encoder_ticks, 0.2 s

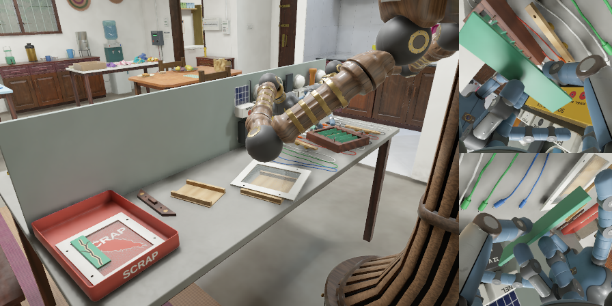R joints 59 69 -101 125 83 -51 -27, 548 -14 977, 6 71 -71, 1 71 71, 19, tips 0 -19 179, 146 0 158, 0 19 179, -146 0 157. L joints 56 52 -89 118 81 -70 -36, 571 4 966, 0 -71 -71, 0 71 -71, 35, tips 0 26 179, 124 0 172, 0 -28 179, -134 0 168. Torso joints 361. Base. Camera -245 1143 1397, 69 -61 -39, -67 -74 -3
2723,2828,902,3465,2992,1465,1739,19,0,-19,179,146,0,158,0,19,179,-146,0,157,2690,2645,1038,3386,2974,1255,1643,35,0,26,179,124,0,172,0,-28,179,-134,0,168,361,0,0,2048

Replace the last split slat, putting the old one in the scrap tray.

2723,2828,902,3465,2991,1465,1740,10,0,-14,179,146,0,158,0,14,179,-146,0,158,2690,2645,1038,3386,2974,1255,1643,20,0,20,177,125,0,172,0,-19,175,-134,0,168,361,0,0,2048
